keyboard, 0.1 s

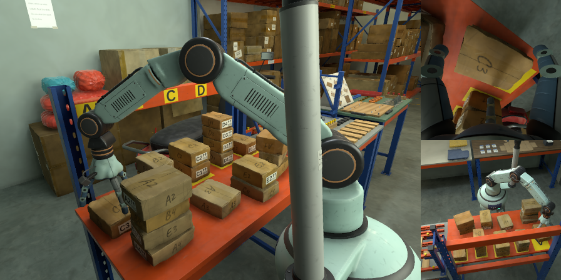R -320 452 662, 1 100 0, -71 0 71, 142, tips 0 -85 145, 74 42 145, -74 42 145. Base. Camera 545, -1 37 93, 100 2 0

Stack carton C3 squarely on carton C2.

-
